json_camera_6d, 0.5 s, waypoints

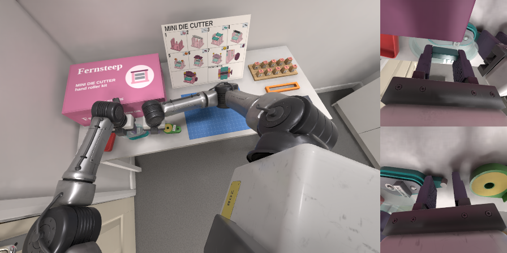R -176 15 705, -19 40 90, 97 -4 23, 30. L -275 17 637, 0 38 93, 99 -11 5, 39. Base. Camera 676, 0 -38 -92
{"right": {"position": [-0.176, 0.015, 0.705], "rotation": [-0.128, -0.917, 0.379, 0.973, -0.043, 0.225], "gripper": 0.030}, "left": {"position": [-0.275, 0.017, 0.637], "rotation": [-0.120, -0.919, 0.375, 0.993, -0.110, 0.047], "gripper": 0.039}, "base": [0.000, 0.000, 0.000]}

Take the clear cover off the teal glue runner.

{"right": {"position": [-0.178, 0.006, 0.682], "rotation": [-0.126, -0.917, 0.379, 0.979, -0.052, 0.199], "gripper": 0.030}, "left": {"position": [-0.241, 0.131, 0.575], "rotation": [-0.119, -0.919, 0.377, 0.993, -0.110, 0.045], "gripper": 0.000}, "base": [0.000, 0.000, 0.000]}
